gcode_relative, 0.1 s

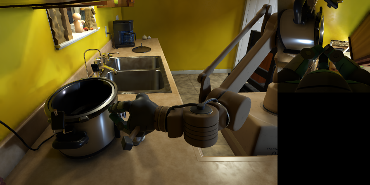R 386 -729 196, -43 -90 -9, -43 12 90, 1, tips 0 -13 120, 8 5 119, -9 5 119. Camera 794 -643 446, -90 -5 -43, -3 100 -5

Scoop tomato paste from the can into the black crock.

G91 G1 X-5.2 Y1.9 Z7.1 A-1.4 B-3.6 C0.0 S0.0
